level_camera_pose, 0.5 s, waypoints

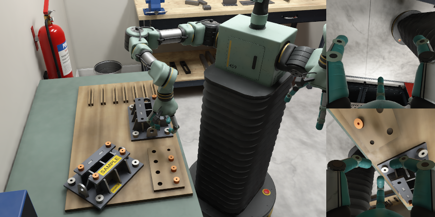R 6 794 940, 1 100 1, -63 -1 78, 42, tips 0 -29 133, 25 15 132, -25 15 133. L 459 567 760, 0 100 0, -76 0 65, 142, tips 0 82 147, 71 -41 147, -71 -41 147. Base. Camera 1753, 0 60 80, 100 1 0
R501699485501600501437499578042t500500500i500500500m500500500 L615642440500600500424500565142t500500500i500500500m500500500 B500500500

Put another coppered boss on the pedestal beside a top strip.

R507711462500600500437500578042
